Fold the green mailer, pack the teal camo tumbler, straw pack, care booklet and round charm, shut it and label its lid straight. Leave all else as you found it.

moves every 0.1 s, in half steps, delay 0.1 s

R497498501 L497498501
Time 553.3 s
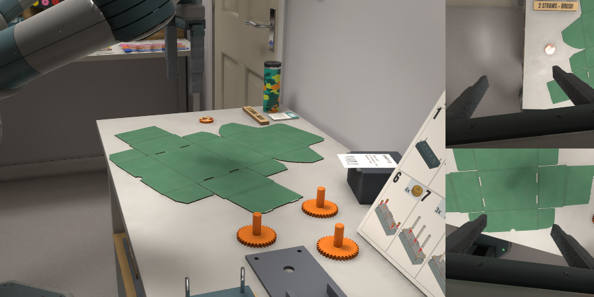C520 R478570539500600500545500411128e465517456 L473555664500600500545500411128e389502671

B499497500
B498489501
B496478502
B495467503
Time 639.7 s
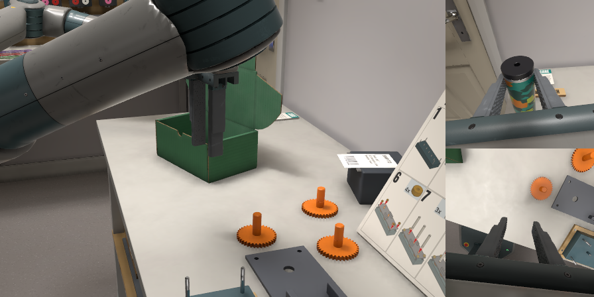C520 R492582468500600500550500413050e497512383 L502584650586534538540500408052e360545629

L371502424504506509500
L374502414503508511500
L378502407504508514500e403504493
L380504404505508515500e409502490
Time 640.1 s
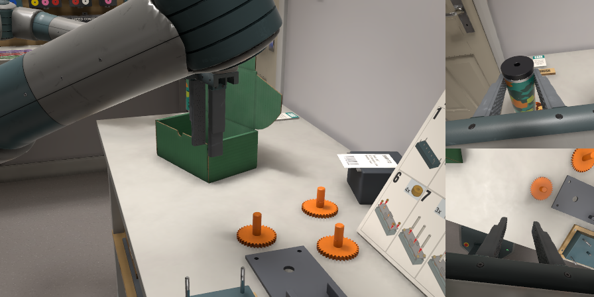C520 R492582468500600500550500413050e497512383 L481585639586536536538503408052e340547629

L380504404505508515500e411504486
L383504403504510516500
L387504403506510517500
L400504404507512520500
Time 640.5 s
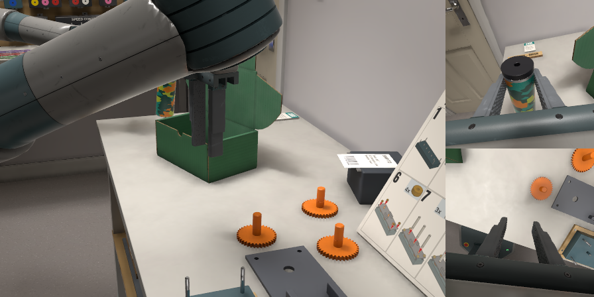C520 R492582468500600500550500413050e497512383 L461585624584542534534509406052e324548627

L428506408509514524500
L464506413509516528500
L504506420512518535500e576442511
L535508423515520538500e620418511
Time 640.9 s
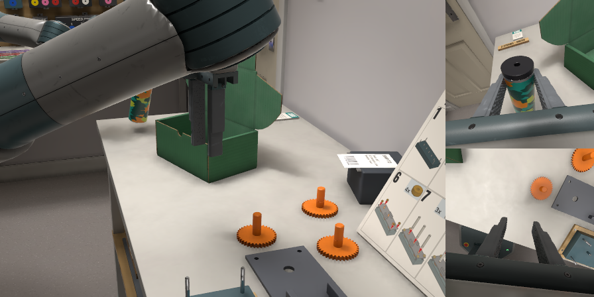C520 R492581468500600500550500413050e497512383 L448586609581550531526517405052e318548626

L554506425517522542500
L560504426517524542500
L564504428517524542500
L563504430517524542500
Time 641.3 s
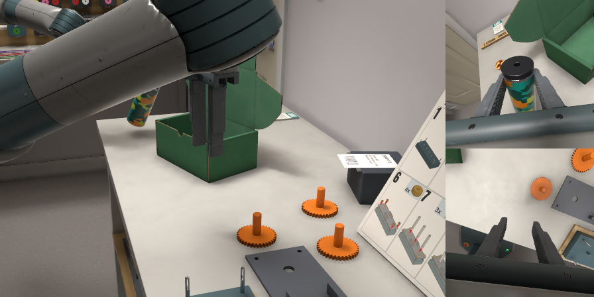C520 R492582468500600500550500413050e497512383 L456588597571565527509529405052e338535627

L563504430517522542500e657406458
L563502430517522542500e652410446
L563502430517522542500e651418436
L564500433517524542500e646432429
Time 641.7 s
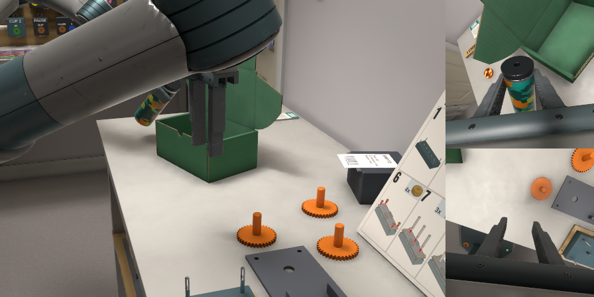C520 R492582468500600500550500413050e497512383 L466589586557578525489538408052e363519622

L563500434517524542500e643444423
L563500434516524541500e637454417
L561500433516522541500
L561500433516522541500
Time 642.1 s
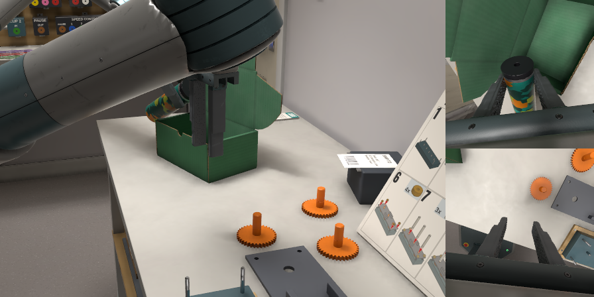C520 R492582468500600500550500413050e497512383 L477589576540588527467541415052e386509610

L561498433518524540500
L563498434518524540500
L562498436518524540500
L559502437517522539500
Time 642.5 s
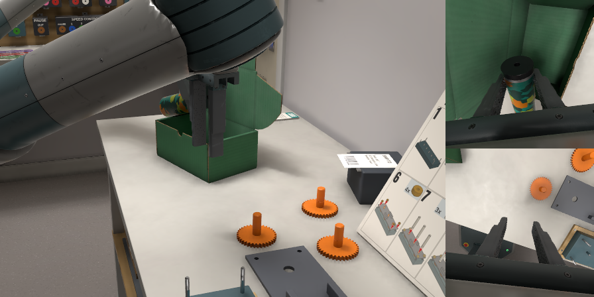C520 R492582468500600500550500413050e496512383 L489590564520593532445538425052e412506590

L557508440515522538500e611524386
L549524447515520534500e599534395
L539548460512516528500e583546414
L525580473510512519500e568560442
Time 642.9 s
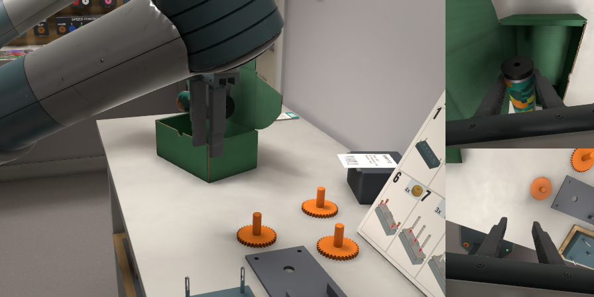C520 R493582468500600500550500413050e496512383 L497591555505592538431530435052e426508577

L511608488e555572469
L504622498503504506500e542576487
L498614499e532572495
L497588501e523554497
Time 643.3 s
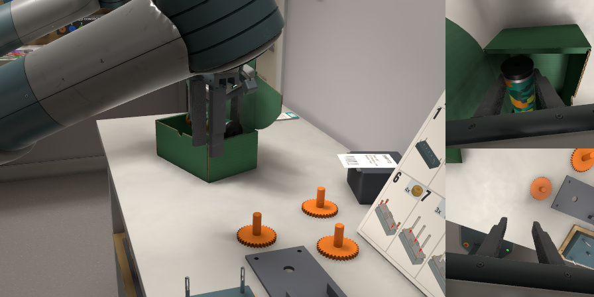C520 R492582468500600500550500413050e496512383 L501609552498591542425526440052e436521570

L497550498
hold
hold
hold
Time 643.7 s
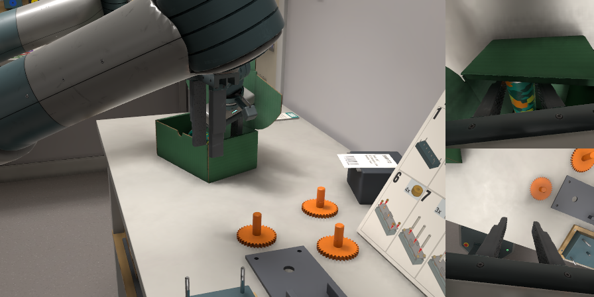C520 R492582468500600500550500413050e496512383 L501618552498591542424526440052e438525569

L497498501
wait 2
L496496500
L496494500
hold
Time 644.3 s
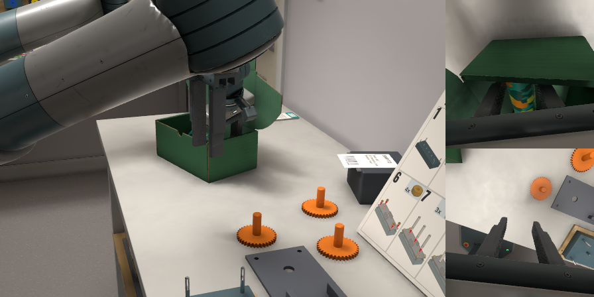C520 R493582468500600500550500413050e496512383 L501619552498591542424526440052e438525569

hold
hold
L496498500500500500510
hold
hold
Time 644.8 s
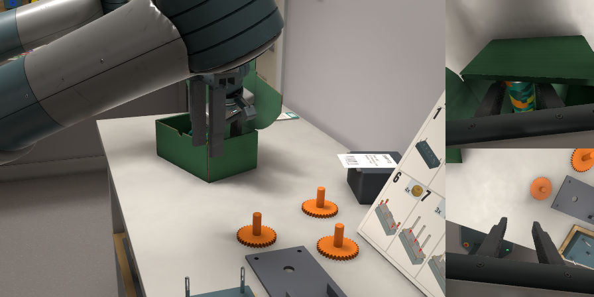C520 R492582468500600500550500413050e496512383 L501618552498591542424526440061e438525570

L497498501
L497496501
L499462490
L499418477
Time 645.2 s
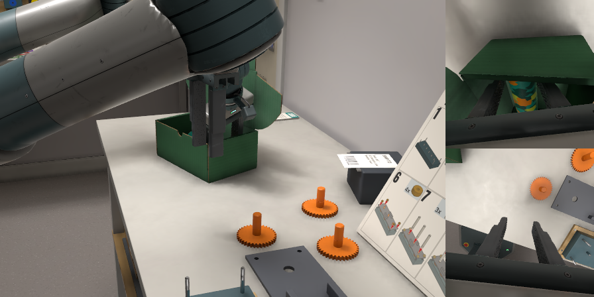C520 R492582468500600500550500413050e496512383 L501618552498591542424526440062e438524570

L499376465e489438471
L497360461e487430467
L478382485497500501500e473436494
L453418522496498500500e456452537
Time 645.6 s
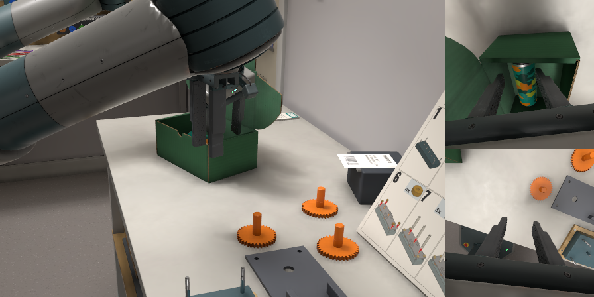C520 R492582468500600500550500413050e496512383 L501600546498591542424526440062e434513566

L426458561493498501500e436466581
L407482587489498499500e418476608
L396496597488498500500e406486617
L392500602488496500500e398494619
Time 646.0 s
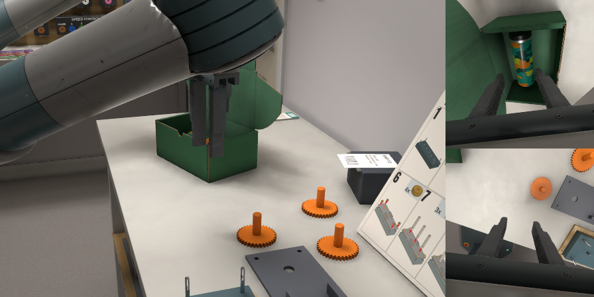C520 R493582468500600500550500413050e497512383 L492592553498592539425524439062e426508576

L392502602488496500500e392500613
L392500604488496500500
L392502604488496500500
L392502604488498500500
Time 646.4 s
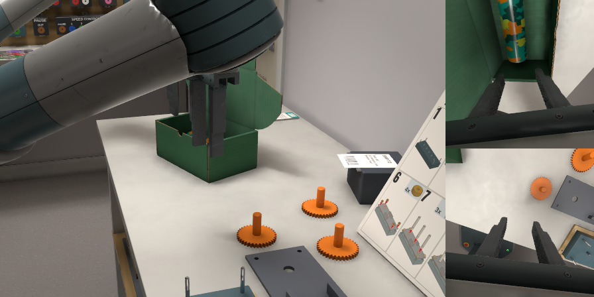C520 R492582468500600500550500413050e496512383 L475592570498595533426521436062e408507595

L391502603489498499500e369522589
L391502603491498500500e365524580
L392502602491496500500e362530573
L393502603490496501486e364538565
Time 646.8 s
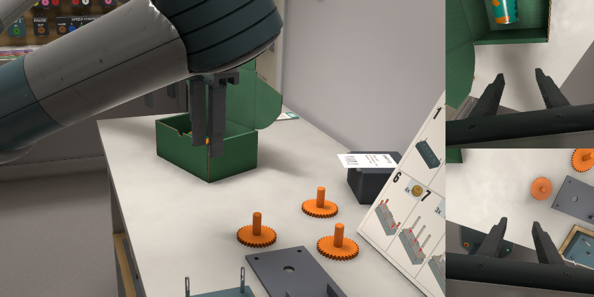C520 R492582468500600500550500413050e496512383 L457593587499596527427517434062e386510611

L400502607488496500500e366544557
L411502613488498500500e375546546
L429502621488498500500e390548536
L446504628491498500500e411548527
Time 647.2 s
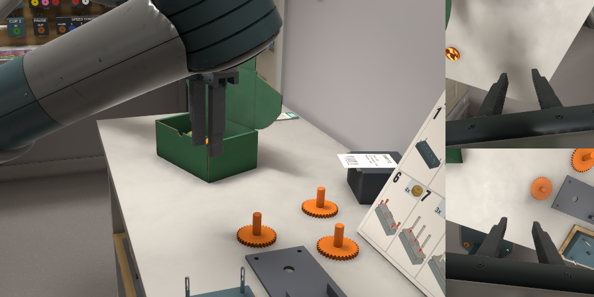C520 R492582468500600500550500413050e497512383 L441593604499598520428513432048e363517621

L460504636491496500500e434544520
L469504639491496500500e453536514
L474504642491496500500
L476504643491498500500
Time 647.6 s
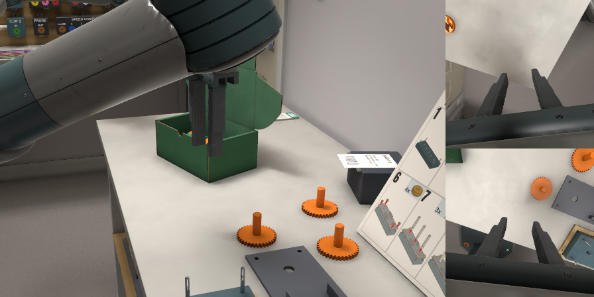C520 R492582468500600500550500413050e496512383 L433594626499599514429509430048e349524625

L478504644491498500500
L478502644491498500500e509520505
L478502644492498498500e523514504
L478502644492498498500e537514503
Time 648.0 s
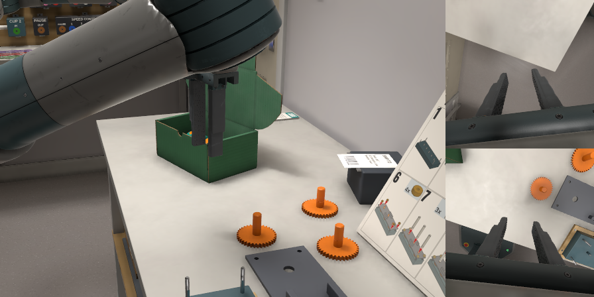C520 R492582468500600500550500413050e497512383 L429595649499600507430504429048e347529626

L479502642492498498500e556516502
L481502639492496498500e576518500
L485500607e568514497
L492498562498498499500
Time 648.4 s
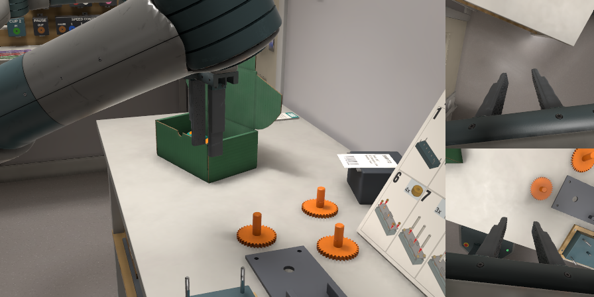C520 R492582469500600500550500413050e497512383 L426596673500600501431500427048e354531627

hold
hold
hold
hold
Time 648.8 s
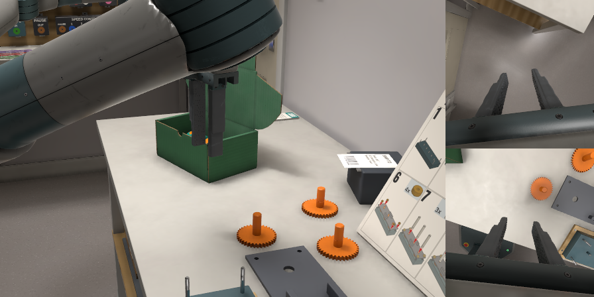C520 R492582468500600500550500413050e497512383 L424596681500600499432499427048e359533626

hold
hold
L500496496
L503496495
hold
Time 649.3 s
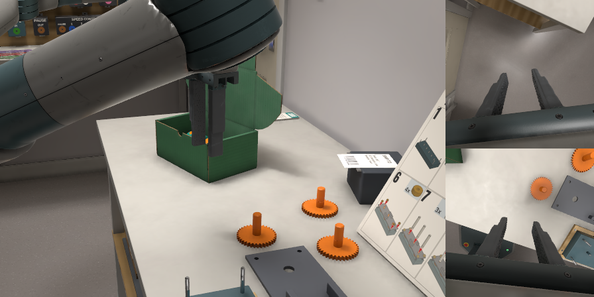C520 R492582468500600500550500413050e497512383 L425596681500600500432500427048e359532626

hold
hold
hold
B500502496
B502506485
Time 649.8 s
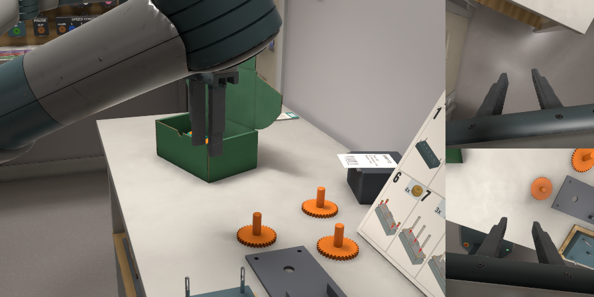C520 R492582468500600500550500413050e496512383 L425596681500600500432500427048e360532627

B504513469
B506519455
B507525443
B509528434
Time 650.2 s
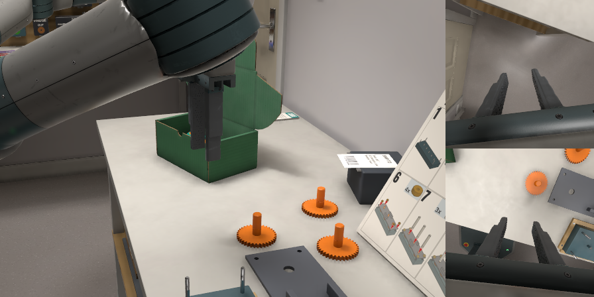C520 R491582463500600500543500410050e489512378 L441596680500600500426500432048e371532631

B510531427
B510532424
B510531425
B509529430
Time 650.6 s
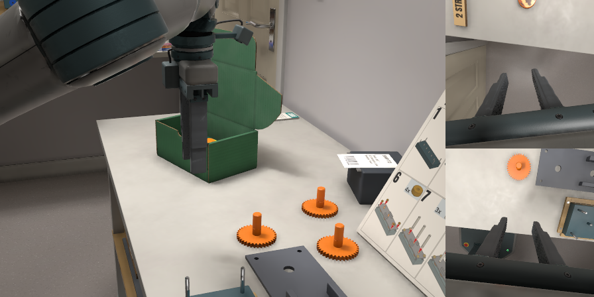C520 R487582449500600500524500403050e467512366 L481596672500600500414500449048e403532638

L497496498 B508526438
B507522448
B505516461
B503510476
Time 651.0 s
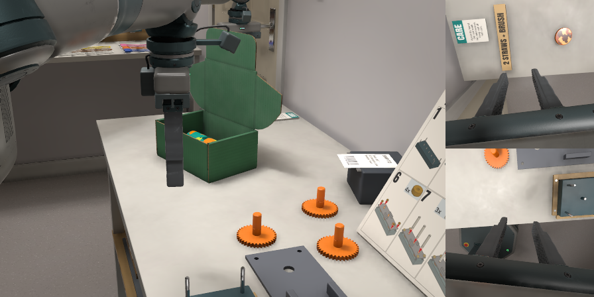C520 R480582438500600500506500400050e446512360 L515596658500600500406499465048e432532639

hold
hold
hold
hold
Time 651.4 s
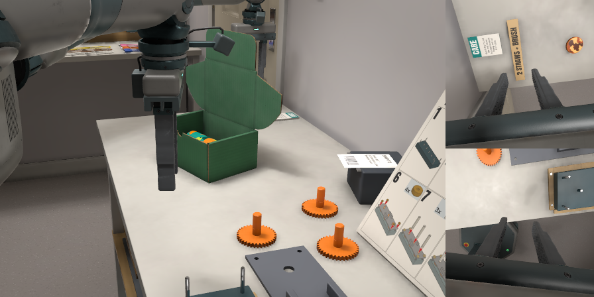C520 R478582436500600500502500400050e441512359 L523596654500600500405500469048e439532638

hold
hold
hold
L501534494
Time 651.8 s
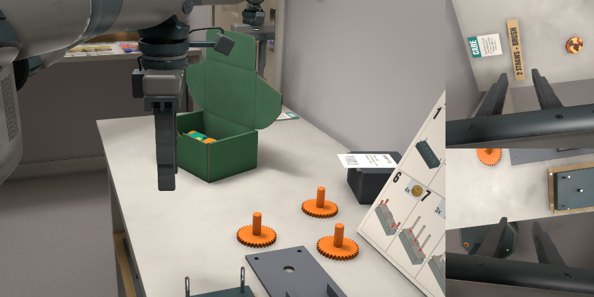C520 R478582436500600500502500400050e441512359 L523596654500600500405500469048e439532638

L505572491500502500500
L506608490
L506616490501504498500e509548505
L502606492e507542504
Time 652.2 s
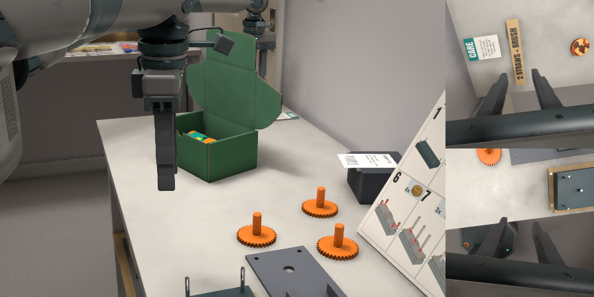C520 R478582436500600500502500400050e441512359 L524608653499600500405499470048e440539639

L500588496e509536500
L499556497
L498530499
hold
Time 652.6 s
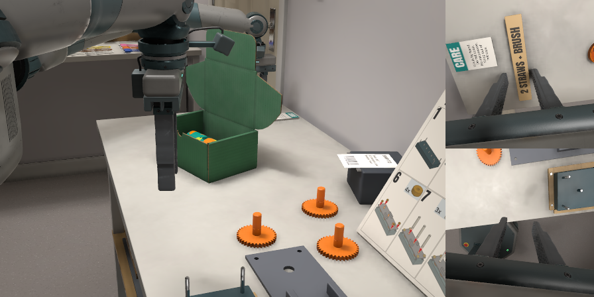C520 R478582436500600500502500400050e441512359 L524622652500600500404500471048e440543640

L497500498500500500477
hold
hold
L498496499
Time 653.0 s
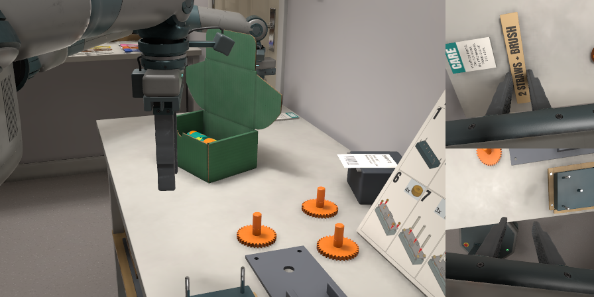C520 R478582436500600500502500400050e441512359 L524623652500600500404500471028e440543640

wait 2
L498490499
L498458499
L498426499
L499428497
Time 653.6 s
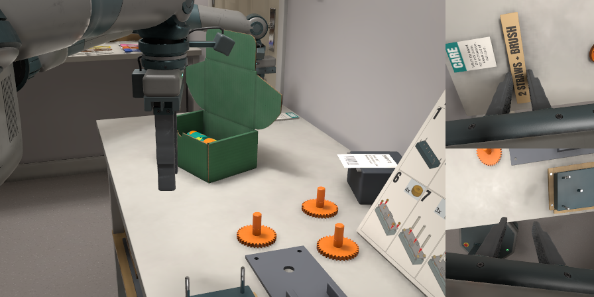C520 R479582436500600500502500400050e441512359 L524618653500600500404500471028e440542640

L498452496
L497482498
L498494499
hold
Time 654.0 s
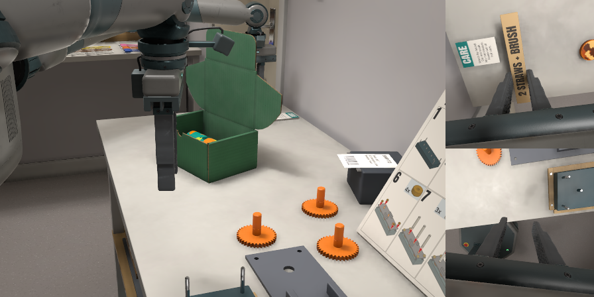C520 R478582436500600500502500400050e441512359 L524613652500600500404500471028e440540639

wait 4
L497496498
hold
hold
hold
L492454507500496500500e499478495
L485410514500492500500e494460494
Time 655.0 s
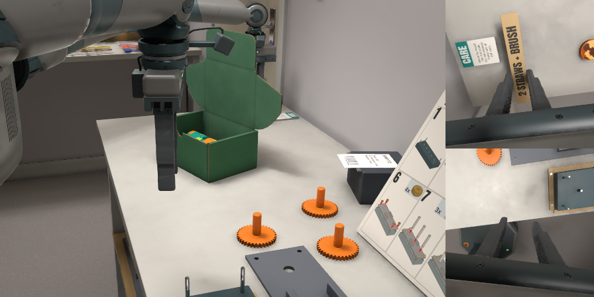C520 R478582436500600500502500400050e441512359 L524613652500600500404500471028e439540640

L477374517500490500500
L471374511500490500500
L462404494500492500500
L450440474
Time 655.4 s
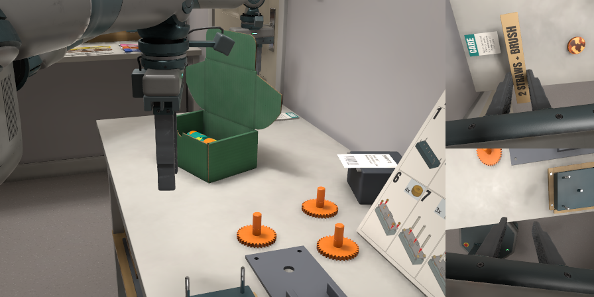C520 R478582436500600500502500400050e441512359 L521597655500600500406500467028e437533640

L437484448500500500500
L426520428500504500500e427508544
L416546413500506500500
L411558406499508502500
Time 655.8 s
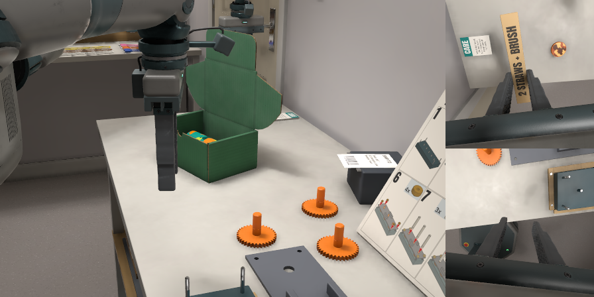C520 R478582436500600500502500400050e441512359 L513591649501600500406501465028e427531645

L409554402499508502500
L405544404
L400524409497504501500
L393504414e437522526
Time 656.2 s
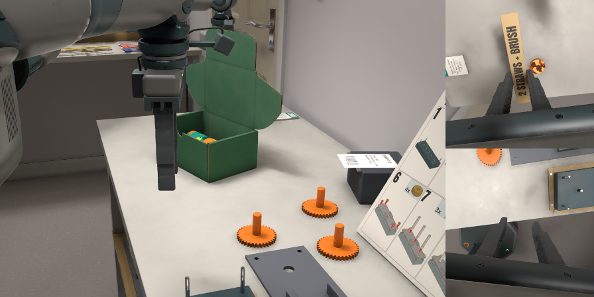C520 R478582436500600500502500400050e441512359 L499600634501600501405501469028e415536652

L386484417
L383470419
L379462422
L378458424
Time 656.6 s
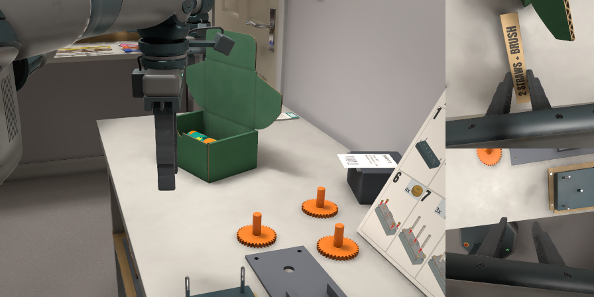C520 R478582436500600500502500400050e441512359 L481600620501600501405501470028e404540656

L378458424
L380458425
L386460421499498502500
L399462419498496503500e489482499
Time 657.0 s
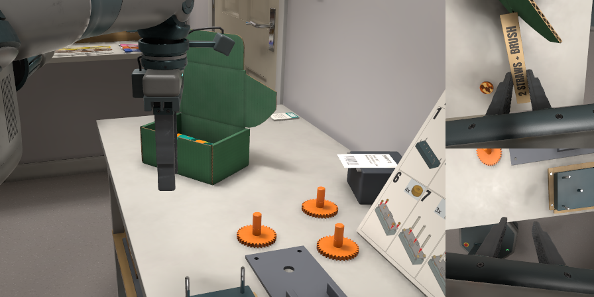C520 R478582436500600500502500400050e441512359 L460592607502600500405502470028e394544659

L429470414498492503500e515458490
L468478406498488503500e546436480
L514488398498482503500
L551498391499478502500
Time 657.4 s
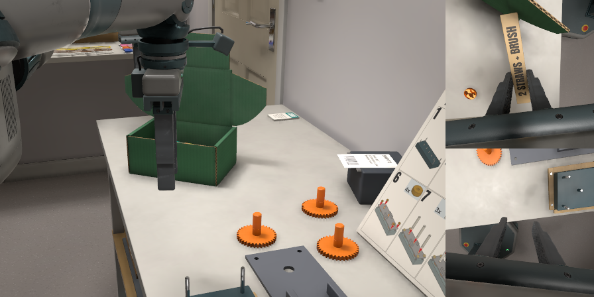C520 R478581436500600500502500400050e441512359 L449588595501600501406501466028e396539658

L575504388499474502500
L585506387500474500500
L589508385498472499500e629418415
L589510387498474499500e623428409
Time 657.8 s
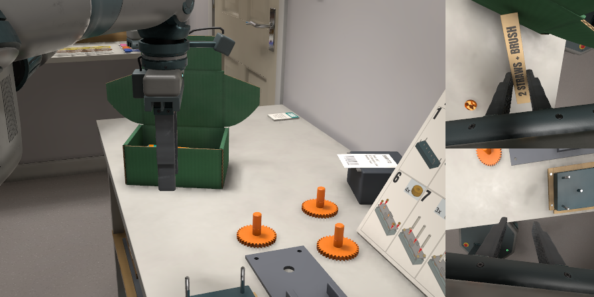C520 R479582436500600500502500400050e441512359 L459588578500600501411500454028e415524649

L582522397498476499500
L571538412498480499500
L551566435498484499500
L534590457498490496500
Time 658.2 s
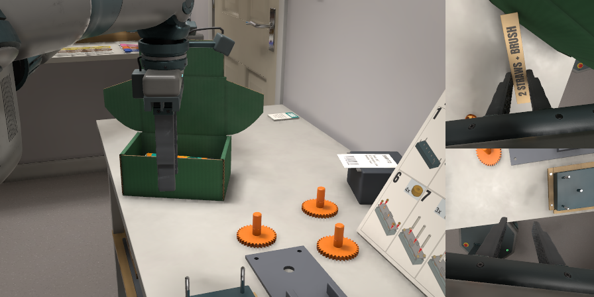C520 R479582435500600500502500400050e441512359 L475593559499600501420500441028e437514632

L517616478498494496500e550544480
L505628491e543556490
L499618497498500499500e536554493
L498596499e530550496
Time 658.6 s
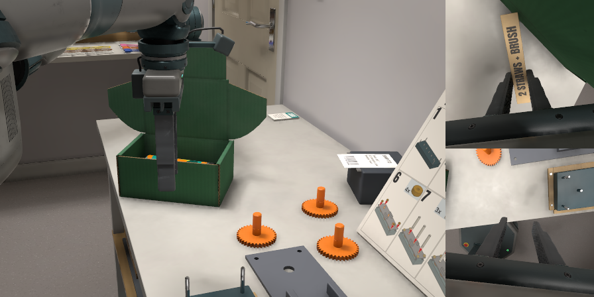C520 R478582436500600500502500400050e441512359 L478609555500600501422500438028e444520630

L497560501e518532496
hold
L497508501
hold
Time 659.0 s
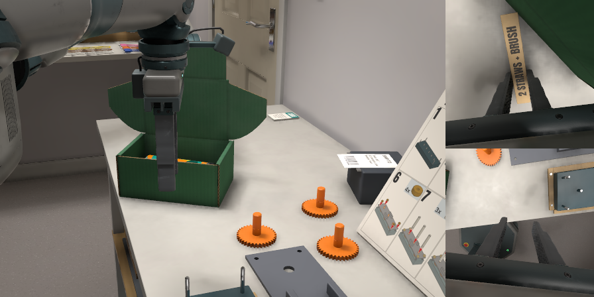C520 R478582435500600500502500400050e441512359 L478622555500600500422500438028e447526629

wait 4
L499500502
hold
hold
R500502541500504500490 L506474533
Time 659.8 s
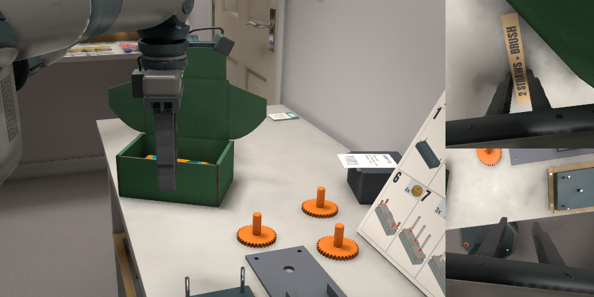C520 R478582435500600500502500400050e441512359 L478622555500600500422500438028e447526629

R502504582500510500500 L515450566
R504508618500514500500e572462596 L522430595
R506508630500514500500e572460608 L524428608500504500500
R506508630500514500500 L524434612500510500500
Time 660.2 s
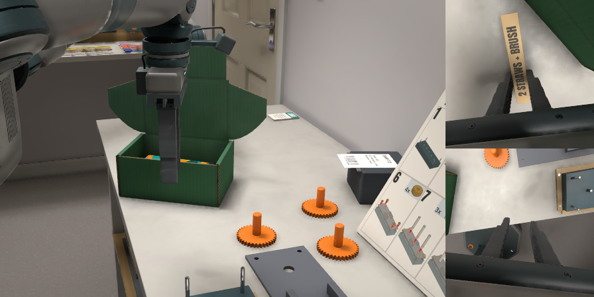C520 R479583448500600500497500400040e450507371 L480615566500600500422500438028e436526638

R506508627501514498500 L523442614500518500500
R506508627501516498500e561476620 L523450617500524500500e433516545
R505510629501516498500e555478621 L526454621503528499500e440516537
R506512627503514499500e550482623 L526456621503528499500e448514530
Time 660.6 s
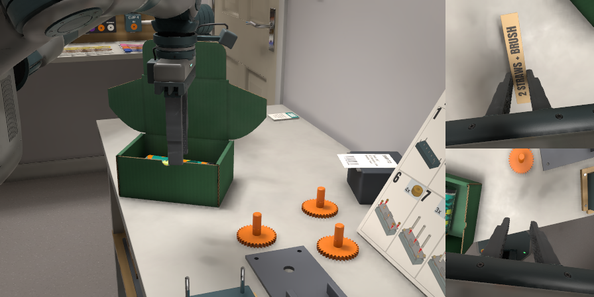C520 R480584466500600499489499401040e458503386 L484606582500600499417499444028e427528644

R508518624503514499500 L526456621503528499500e452516528
R512532617503514499500 L527456619501528498500e459516523
R515544607500512500500 L527456619501530498500e467514518
R513538574500508500500 L526456621503530499500e474510513
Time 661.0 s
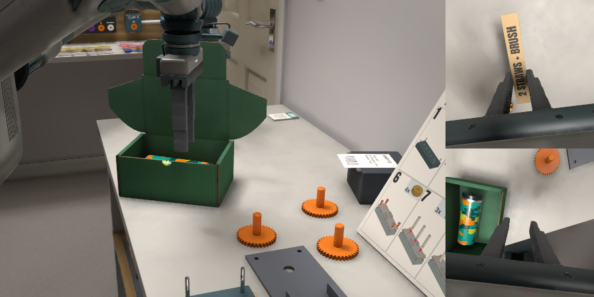C520 R482588489500600500480500402040e467501411 L489599604500600499408500460028e416531650

R507522541 L526456621502530501500e482504508
L527456619503530499500
L524456611503528499500
L516468581503520499500
